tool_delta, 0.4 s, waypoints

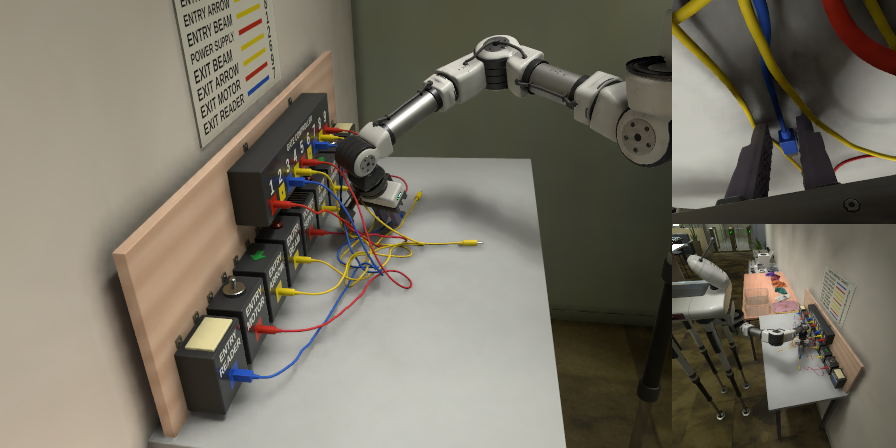R 72 625 1195, 30 85 43, -82 0 57, 22. Base. Camera 643, -4 47 88, 100 8 0

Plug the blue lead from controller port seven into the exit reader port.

R482499513496509492501 B500500500
